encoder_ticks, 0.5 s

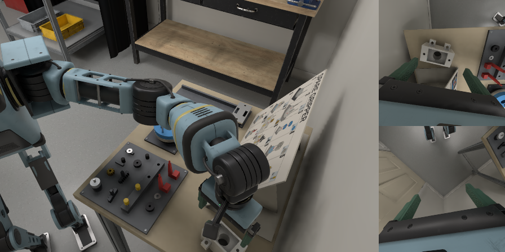R joints 159 18 -86 86 -54 107 -105, 429 -55 1186, 0 0 -100, 0 100 0, 110. L joints 124 47 -73 49 -101 106 -74, 616 501 978, -1 -1 -100, -96 -27 1, 110. Torso joints 354. Base. Camera 784 299 1554, -58 35 -74, 50 87 3
3854,2253,1073,3023,1435,3265,850,110,3457,2581,1220,2600,898,3259,1209,110,354,0,0,2048

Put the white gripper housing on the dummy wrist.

3853,2254,1074,3023,1435,3265,850,110,3412,2562,1216,2559,891,3195,1166,110,354,0,0,2048
